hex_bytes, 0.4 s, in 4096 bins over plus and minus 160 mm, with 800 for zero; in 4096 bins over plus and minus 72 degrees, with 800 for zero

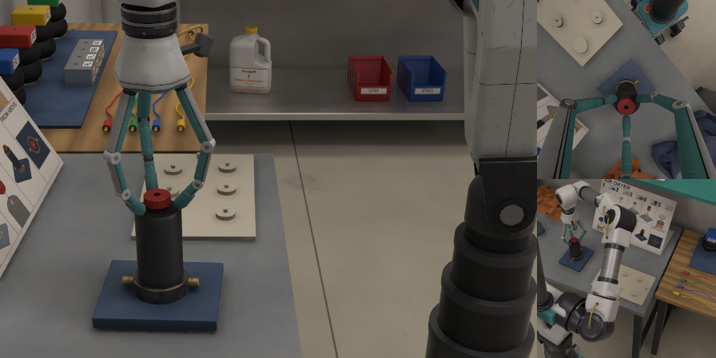R -123 455 850, 0 100 0, 34 0 -94, 42, tips 0 -28 200, 23 14 200, -24 14 200. Base. Camera 606, 1 45 89, 100 -2 0

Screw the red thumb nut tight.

8068017FE7FB8032C1C26800800800800800800800800800800800800
